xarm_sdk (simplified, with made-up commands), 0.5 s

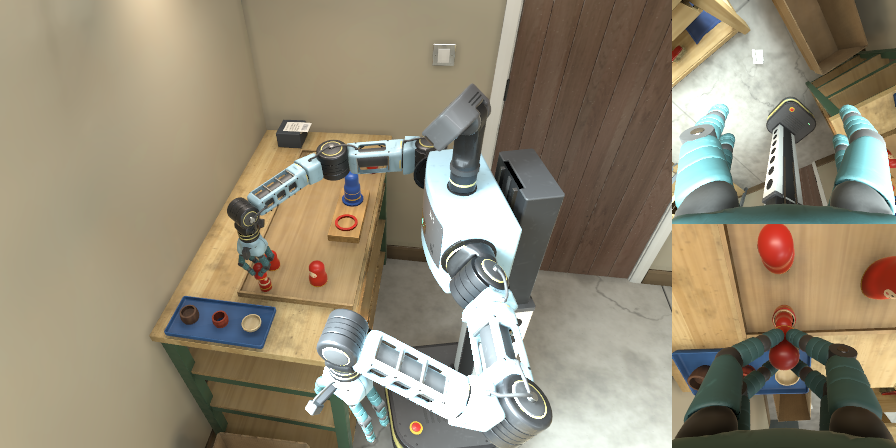R 601 -109 120, 0 0 -100, -96 30 0, 1, tips 19 -7 129, 19 10 130, -19 13 130, -19 -11 131. L 363 432 310, 0 0 -100, 67 -74 0, 112, tips 19 66 131, 19 -66 131, -19 -66 131, -19 66 131. Base. Camera 357 830 1139, 0 -73 -68, -100 7 -7
right.set_servo_cartesian([601.2, -109.1, 120.3, -179.8, 0.2, -107.2])
right.set_gripper_position(9)
right.move_thumb(19.2, -7.4, 129.1)
right.move_index(18.6, 9.9, 129.5)
right.move_middle(-18.6, 12.7, 130.0)
right.move_ring(-18.6, -11.1, 130.6)
left.set_servo_cartesian([362.8, 432.3, 309.7, -179.9, 0.1, 42.2])
left.set_gripper_position(850)
left.move_thumb(18.5, 66.1, 131.0)
left.move_index(18.6, -66.1, 131.0)
left.move_middle(-18.6, -66.1, 131.0)
left.move_ring(-18.6, 66.1, 131.0)
base.move(0.0, 0.0, 0.0)

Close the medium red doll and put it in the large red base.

right.set_servo_cartesian([597.2, -123.6, 97.0, -177.4, 2.2, -107.1])
right.set_gripper_position(0)
right.move_thumb(18.8, -3.5, 127.5)
right.move_index(18.6, 0.7, 125.4)
right.move_middle(-18.6, 2.2, 125.7)
right.move_ring(-18.6, 1.2, 125.1)
left.set_servo_cartesian([362.7, 431.8, 310.0, -179.9, 0.1, 42.2])
